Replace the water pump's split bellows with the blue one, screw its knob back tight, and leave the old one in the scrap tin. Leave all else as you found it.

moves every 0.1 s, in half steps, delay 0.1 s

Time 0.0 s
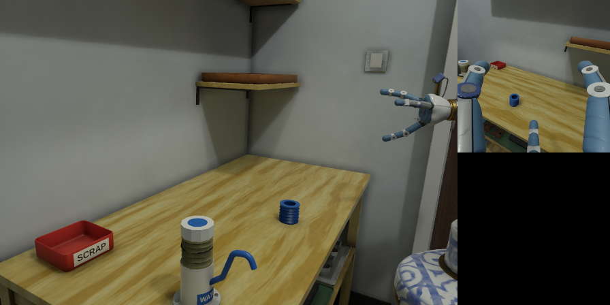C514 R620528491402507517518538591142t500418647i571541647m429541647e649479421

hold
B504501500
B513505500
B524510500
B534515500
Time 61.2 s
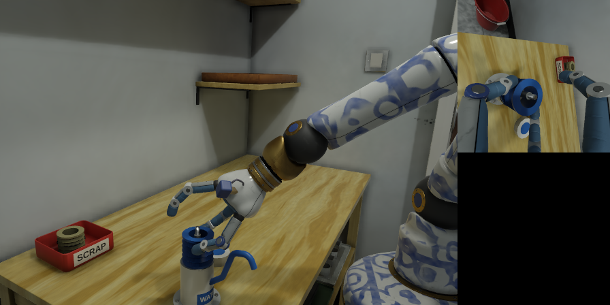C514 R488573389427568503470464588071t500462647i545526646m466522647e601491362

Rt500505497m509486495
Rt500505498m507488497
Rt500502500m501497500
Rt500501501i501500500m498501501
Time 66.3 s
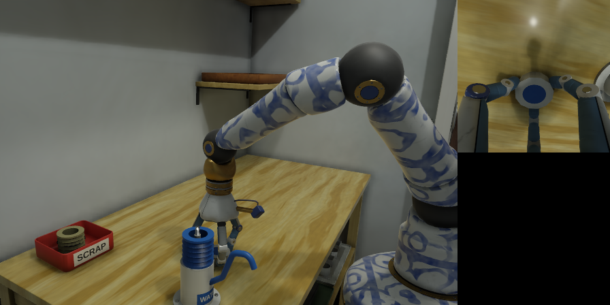C514 R499604426500600500423500436052t500467646i530517646m471517646e556503382

R497452495500514500500
R495430488500526500500
R491416479500538500500
R486412472500544500500
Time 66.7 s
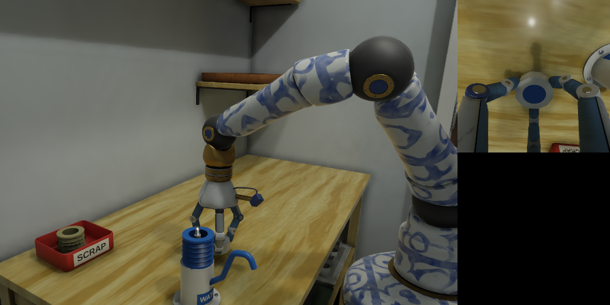C514 R498592425500600500414500448052t500467646i530517646m471517646e561500380

R482414463500546500500
R480416456500548498500
R477422449499548498500
R473430442498548500500
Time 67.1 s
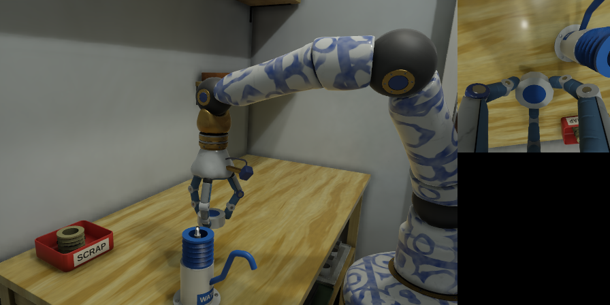C514 R494573416500600501402500481052t500467646i530517646m471517646e565499375

R470442435500546500500
R471454433500542500500
R476474447498532500500
R484488465498520500500
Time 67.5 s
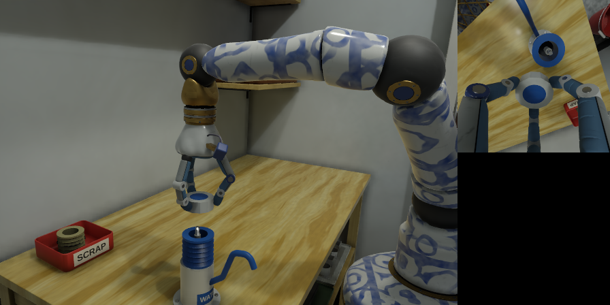C514 R488562403500600501401500514052t500467646i530517646m471517646e563503370

R492496484
R497500495500502502500
hold
R500500500
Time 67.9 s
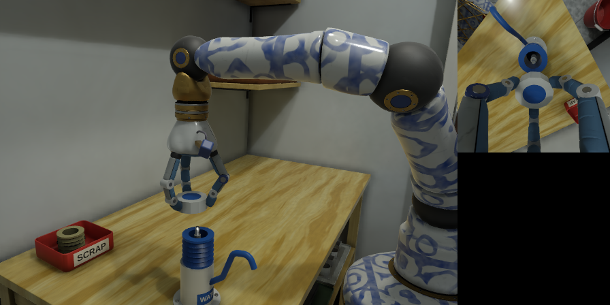C514 R487561399500600500402500520052t500467646i530517646m471517646e563504369

R500500498
R504502493
R508504483
R511506474
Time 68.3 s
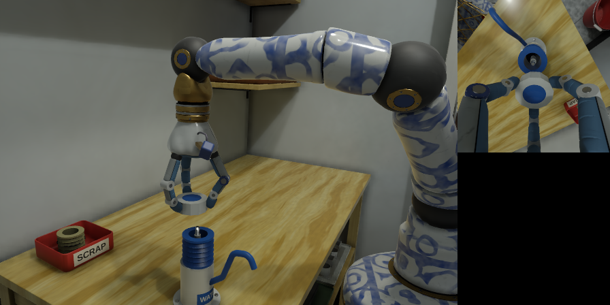C514 R487562398500600500402500520052t500467646i530517646m471517646e564503368

R514508468
R514512468
R511512474
R506514485
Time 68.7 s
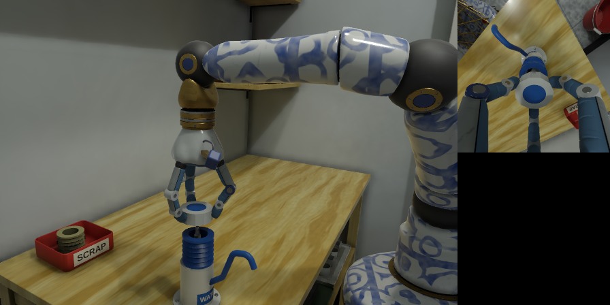C514 R490564391500600500402500520052t500467646i530517646m471517646e568503365

R503514495
R502514500
R500514500
R500512500
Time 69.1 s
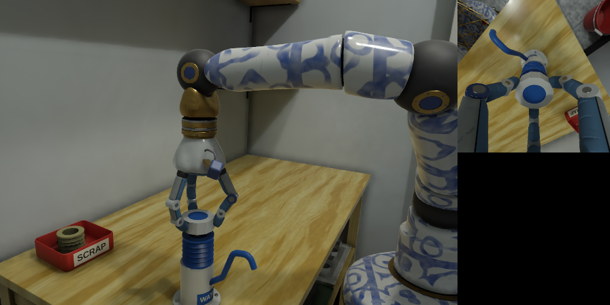C514 R490568390500600500402500520052t500467646i530517646m471517646e568504363

R500510500
hold
hold
R500502500500502500500
R500504500500512500500
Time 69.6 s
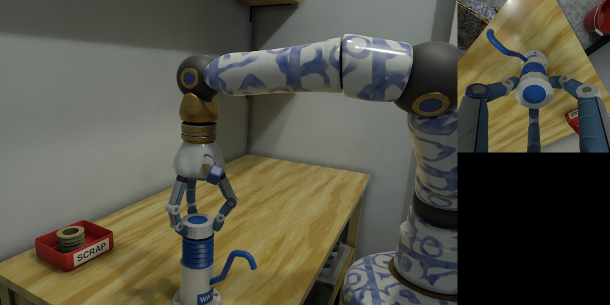C514 R490569390500600500402500520052t500467646i530518646m471517646e568504363

R502504500500524500500
R500506500500542500500i474487489
R500506500500560500500
R500506502500580500500
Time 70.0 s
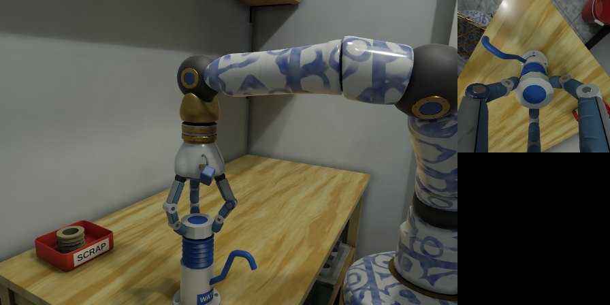C514 R490569390500600500410500543052t500467646i530518646m471518646e567506361

R500506502500594500500
R500504502500600500500
R500504502500602500500t500520493i473487488m525485489
R501506502500602500500
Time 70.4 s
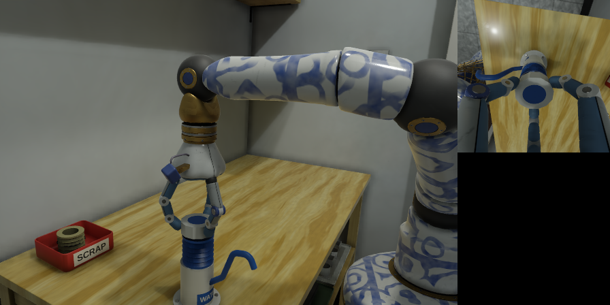C514 R490569390500600500458500591052t500467646i530517646m471517645e565512357

R501506502500602500500
R501504502500602500500
R501504502500602500500
R501504502500602500500
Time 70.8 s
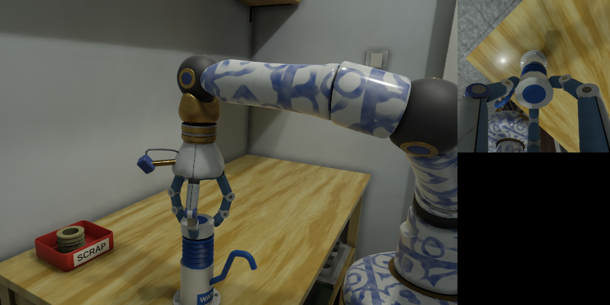C514 R490569390500600500532500595052t500467646i530517646m471517645e563517353

R501504502498604500500
R501502502498602500500
R501502502500600498500
R501502502500602498500
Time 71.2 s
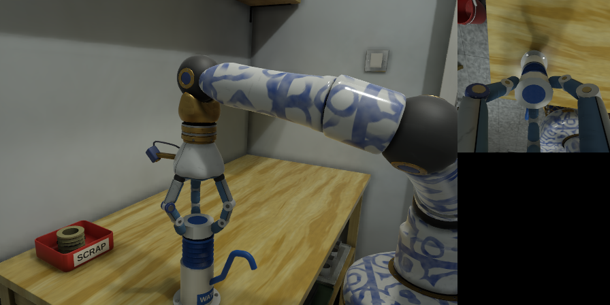C514 R490569390500600499588501547052t500466646i530517646m471517646e561523351

R501500502500602500500
R501500502500602500500
R501500502500596500500
R501500502500560500500
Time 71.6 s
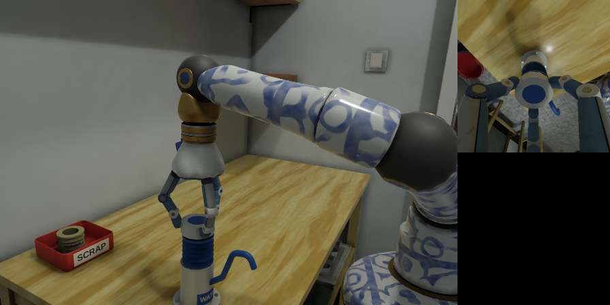C514 R490569390500600500596500473052t500466646i529517645m470516646e559527350

Ri475487489m526487489
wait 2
Rt500510497i487493496m514493496
Rt500499500i499500500m500499500
R501500502500496498500i501500500m499500500
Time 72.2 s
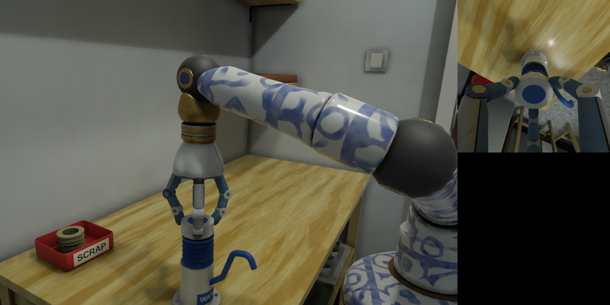C514 R490569390500600500590500457052t500466646i529518646m470517646e559527350

R501500502500484500500t500499500i501501500m499501500
R500500500500450500500t500499500i502501500m499501500
R502500500500414500500t500498500i502501500m499502500
R500500500500398500500t500496500i503502500m498503500
